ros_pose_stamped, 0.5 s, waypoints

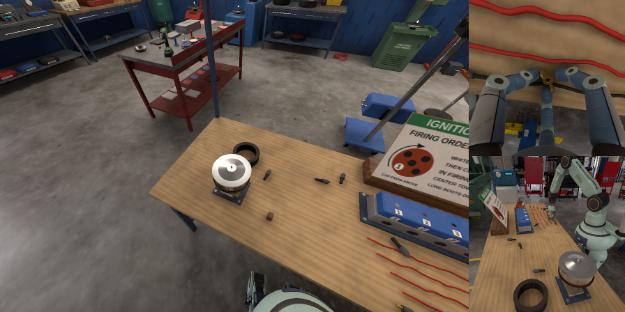R 116 -453 15, 0 -1 -100, -45 -89 0, 28, tips 0 -22 147, 19 11 147, -19 11 147. Base. Camera 45 231 709, 60 17 -78, 27 -96 0
pose: {position: {x: 0.1156, y: -0.4527, z: 0.0149}, orientation: {x: 0.972, y: -0.234, z: 0.003, w: 0.002}}
gripper: {position: 0.0276}
thumb: {thumb_x: 0.0000, thumb_y: -0.0215, thumb_z: 0.1468}
index: {index_x: 0.0190, index_y: 0.0109, index_z: 0.1466}
middle: {middle_x: -0.0189, middle_y: 0.0112, middle_z: 0.1466}
base: {forward: 0.0000, left: 0.0000, turn_left: 0.000}

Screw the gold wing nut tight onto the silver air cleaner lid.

pose: {position: {x: 0.1156, y: -0.4531, z: 0.0142}, orientation: {x: 0.972, y: -0.234, z: 0.003, w: 0.003}}
gripper: {position: 0.0000}
thumb: {thumb_x: 0.0000, thumb_y: -0.0111, thumb_z: 0.1469}
index: {index_x: 0.0106, index_y: 0.0066, index_z: 0.1468}
middle: {middle_x: -0.0105, middle_y: 0.0067, middle_z: 0.1467}
base: {forward: -0.0002, left: -0.0001, turn_left: 0.000}
